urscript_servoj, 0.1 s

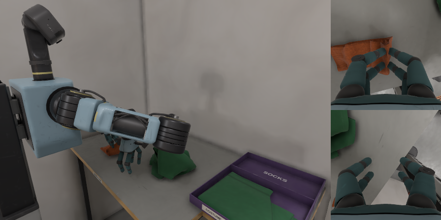R joints 69 54 -92 140 -113 87 62, 289 -139 116, 0 1 -100, -91 -42 0, 59, tips 19 -38 131, 19 37 131, -19 37 131, -19 -37 131. L joints 40 66 -67 126 57 -65 141, 391 189 71, 20 -22 -96, -15 -97 19, 2, tips 18 11 129, 19 -7 128, -19 -8 129, -19 10 130. Torso joints 744. Base. Camera -105 -785 574, 66 70 -27, 72 -69 -3
servoj([1.1958, 0.9442, -1.6110, 2.4354, -1.9785, 1.5117, 1.0739]) # right
rq_move(121) # right
set_thumb([0.019, -0.038, 0.131]) # right
set_index([0.019, 0.037, 0.131]) # right
set_middle([-0.019, 0.037, 0.131]) # right
set_ring([-0.019, -0.037, 0.131]) # right
servoj([0.6965, 1.1578, -1.1669, 2.2043, 0.9999, -1.1412, 2.4665]) # left
rq_move(251) # left
set_thumb([0.018, 0.011, 0.129]) # left
set_index([0.019, -0.007, 0.128]) # left
set_middle([-0.019, -0.008, 0.129]) # left
set_ring([-0.019, 0.010, 0.130]) # left
set_torso([0.744])
set_base([0.000, 0.000, 0.0000])

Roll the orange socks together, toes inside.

servoj([1.1958, 0.9436, -1.6114, 2.4359, -1.9791, 1.5126, 1.0750]) # right
rq_move(120) # right
set_thumb([0.019, -0.037, 0.131]) # right
set_index([0.019, 0.038, 0.131]) # right
servoj([0.6372, 1.2802, -1.1268, 2.1873, 1.1469, -0.9368, 2.4250]) # left
rq_move(255) # left
set_thumb([0.019, 0.000, 0.124]) # left
set_index([0.019, 0.009, 0.120]) # left
set_middle([-0.019, 0.009, 0.120]) # left
set_ring([-0.019, -0.008, 0.120]) # left
